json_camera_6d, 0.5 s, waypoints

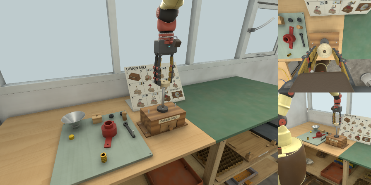R 119 -61 621, 3 93 37, 92 -17 35, 56. Base. Camera 428, -2 -92 -38
{"arm": {"position": [0.119, -0.061, 0.621], "rotation": [-0.387, -0.335, 0.859, 0.922, -0.169, 0.349], "gripper": 0.056}, "base": [0.000, 0.000, 0.000]}

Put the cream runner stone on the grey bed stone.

{"arm": {"position": [0.120, -0.049, 0.625], "rotation": [-0.387, -0.335, 0.859, 0.922, -0.169, 0.349], "gripper": 0.047}, "base": [0.000, 0.000, 0.000]}
